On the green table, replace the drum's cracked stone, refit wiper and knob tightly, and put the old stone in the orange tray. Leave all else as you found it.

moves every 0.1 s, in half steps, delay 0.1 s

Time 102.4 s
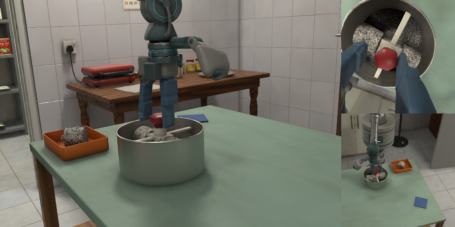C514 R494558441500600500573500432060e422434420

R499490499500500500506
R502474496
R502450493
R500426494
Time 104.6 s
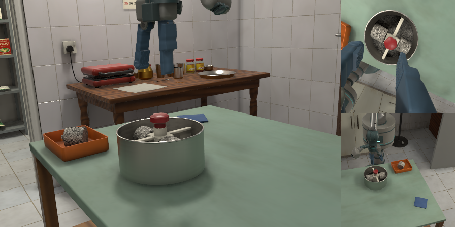C514 R494529440499600500573500432066e413421417

hold
hold
hold
hold
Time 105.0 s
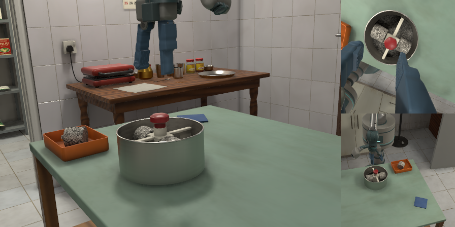C514 R494529440499600500573500432066e413421417

done
